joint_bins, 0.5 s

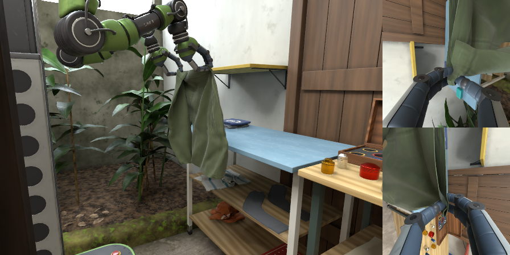R joints -15 -13 130 -3 -97 6, 505 -129 1151, 86 12 -50, 50 7 87, 0, tips 0 -8 146, 12 6 147, -12 4 147. L joints -18 -12 129 -3 -97 9, 505 109 1152, 86 -12 -50, -49 7 -87, 0, tips 0 20 143, 12 5 144, -12 3 146. Torso joints 834. Base. Camera -25 -926 1073, 49 85 -18, 87 -50 0

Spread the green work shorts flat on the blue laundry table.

134 126 136 127 134 101 0 128 128 128 128 128 128 128 128 128 135 131 127 146 127 125 0 128 128 128 128 128 128 128 128 128 128 128 128 128
